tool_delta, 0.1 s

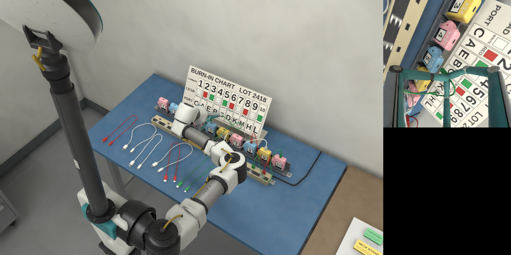R 47 1400 1280, 42 72 55, 39 -69 61, 0, tips 0 -2 164, 7 4 167, -7 3 167. Base. Camera 2300, -3 75 66, 100 4 0

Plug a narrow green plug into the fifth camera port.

R499498504500500499501t500504498i490495494m510496494 B500500500
